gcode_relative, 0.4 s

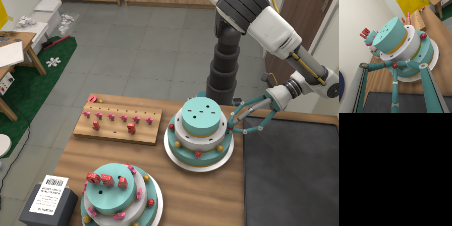R 501 -104 936, 26 -86 -43, -37 32 -87, 12, tips 0 -14 199, 11 4 198, -11 5 198. Base. Camera 962 -319 1638, -61 1 -79, 8 100 -4

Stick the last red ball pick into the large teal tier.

G91 G1 X1.2 Y-1.6 Z-2.5 A0.0 B0.0 C0.0 S0.3
